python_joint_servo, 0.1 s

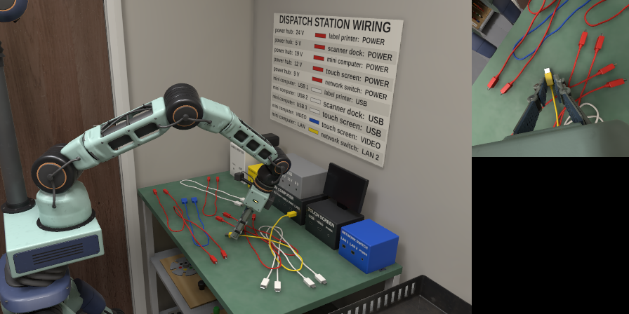R joints 27 59 23 76 -8 71 -146, 525 -62 24, -32 28 -90, 66 75 0, 19. Torso joints 341. Base. Camera -63 -1112 730, 45 82 -35, 88 -48 1
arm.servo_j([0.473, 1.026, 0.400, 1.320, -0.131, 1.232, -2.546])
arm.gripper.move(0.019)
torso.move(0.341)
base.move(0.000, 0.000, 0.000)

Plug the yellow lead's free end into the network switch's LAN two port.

arm.servo_j([0.473, 1.023, 0.398, 1.322, -0.133, 1.234, -2.544])
arm.gripper.move(0.000)
